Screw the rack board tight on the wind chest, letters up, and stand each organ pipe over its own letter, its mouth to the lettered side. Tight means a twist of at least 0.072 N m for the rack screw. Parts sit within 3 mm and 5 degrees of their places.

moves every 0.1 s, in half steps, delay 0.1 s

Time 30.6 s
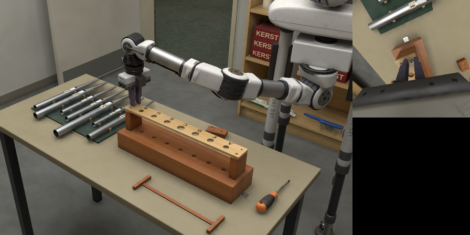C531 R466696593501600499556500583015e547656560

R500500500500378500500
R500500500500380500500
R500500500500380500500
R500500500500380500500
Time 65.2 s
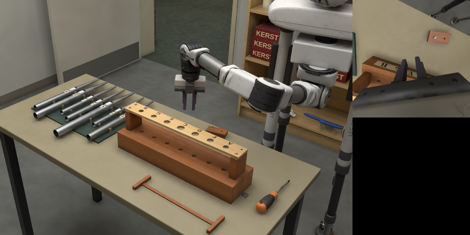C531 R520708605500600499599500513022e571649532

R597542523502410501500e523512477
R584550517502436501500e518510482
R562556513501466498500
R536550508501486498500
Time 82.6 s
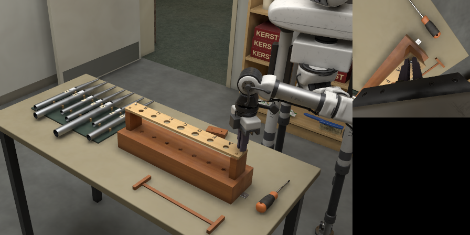C531 R556696525500600500514500401008e642657509

hold
hold
R500500500500500500500
hold
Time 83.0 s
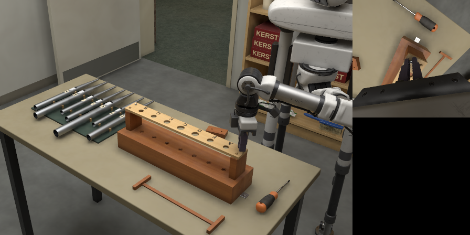C531 R556696525500600500506500400008e642658509

hold
hold
R500500500500500500510
R500500500500500500507
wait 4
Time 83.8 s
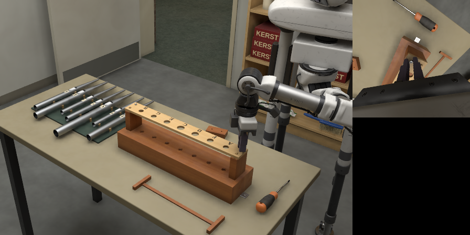C531 R556696525500600500506500400015e642658509

hold
R502500501501470498500
R502500501501422498500
R502500501500390500500
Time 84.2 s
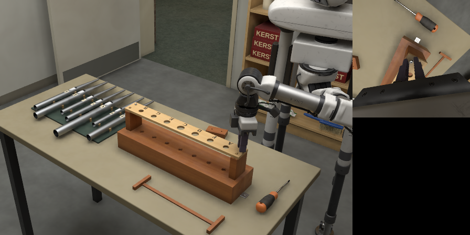C531 R556696525501600500521500402015e642655510

R502502501500382500500
R502500501500380500500e511448522
R500500500500380500500e505470513
R500500500500380500500e504486506
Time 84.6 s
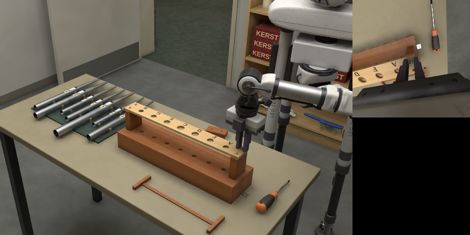C531 R556696525501600500588499452015e644647513

R500502500502380501500e499506497
R500500500500380500500e501502498
R500500500500380500500e500500500
R500500500500380500500e501494503
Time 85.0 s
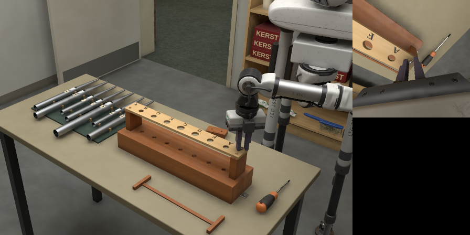C531 R556696525501600500593499536015e644647513

R500500500500380500500e502498501
R500500500500380500500e501504498
R500500500500380500500e502498501
R500500500500380500500e501504498
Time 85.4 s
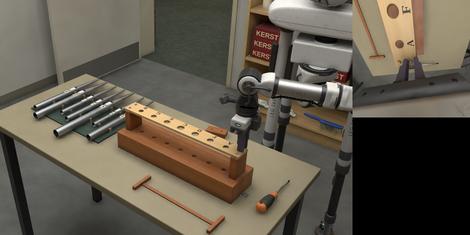C531 R556696525501600500532500595015e644646513

R500500500500380500500e500500500
R500500500500380500500e501504498
R500500500500380500500e501494503
R500500500500380500500e500500500
